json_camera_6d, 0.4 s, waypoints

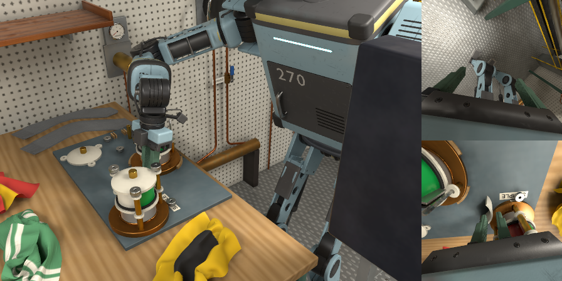R -162 72 1053, -11 92 38, 71 34 -61, 20. L 389 254 1082, -24 75 62, -89 -43 18, 110. Base. Camera 1487, -3 -86 -51
{"right": {"position": [-0.162, 0.072, 1.053], "rotation": [0.693, -0.206, 0.691, 0.712, 0.342, -0.613], "gripper": 0.020}, "left": {"position": [0.389, 0.254, 1.082], "rotation": [-0.401, 0.505, -0.764, -0.885, -0.429, 0.180], "gripper": 0.110}, "base": [0.000, 0.000, 0.000]}

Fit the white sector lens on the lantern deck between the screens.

{"right": {"position": [-0.162, 0.102, 1.071], "rotation": [0.698, -0.201, 0.687, 0.707, 0.345, -0.617], "gripper": 0.020}, "left": {"position": [0.389, 0.254, 1.082], "rotation": [-0.401, 0.505, -0.765, -0.885, -0.429, 0.180], "gripper": 0.110}, "base": [0.000, 0.000, 0.000]}
